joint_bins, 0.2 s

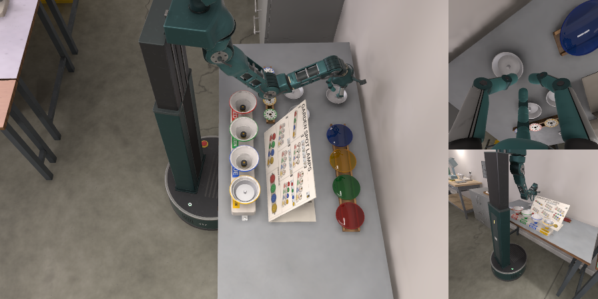R joints -19 29 85 15 -73 159, 569 202 121, 6 3 -100, -76 -65 -6, 24, tips 0 -20 152, 17 10 152, -17 10 152. Torso joints 719. Base. Camera 326 -1017 1741, -11 46 -88, 98 18 -3

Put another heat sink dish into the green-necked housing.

117 144 73 131 157 116 41 128 128 128 128 128 128 128 128 128 128 128 128 128
